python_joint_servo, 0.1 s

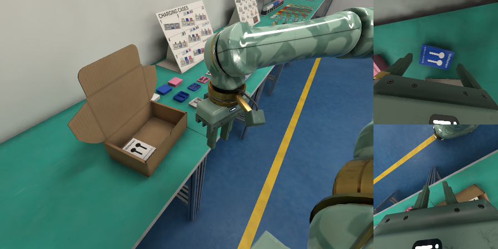R joints 141 71 -121 137 134 -103 94, 372 -286 141, -2 0 -100, 0 100 0, 34. L joints 121 79 -122 50 120 -89 -99, 424 751 67, 1 17 -98, 100 -9 -1, 110. Torso joints 209. Base. Camera 190 -50 466, 57 -44 -69, -61 -79 0
right.servo_j([2.467, 1.235, -2.110, 2.396, 2.339, -1.793, 1.649])
right.gripper.move(0.034)
left.servo_j([2.115, 1.381, -2.133, 0.873, 2.096, -1.551, -1.720])
left.gripper.move(0.110)
torso.move(0.209)
base.move(0.000, 0.000, 0.000)

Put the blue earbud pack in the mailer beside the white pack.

right.servo_j([2.467, 1.236, -2.110, 2.397, 2.339, -1.793, 1.650])
left.servo_j([2.014, 1.356, -2.136, 0.830, 2.127, -1.450, -1.787])
